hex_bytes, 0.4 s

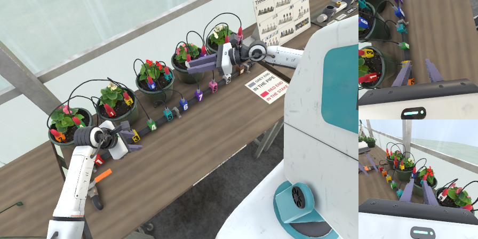R -14 564 636, -93 34 17, 18 0 98, 30. L -259 686 366, 18 90 40, 53 25 -81, 50. Base. Camera 813, -10 83 55, 99 12 0

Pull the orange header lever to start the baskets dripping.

7CF71169C800800800C3F5438656BD6E354DA509B6800800800
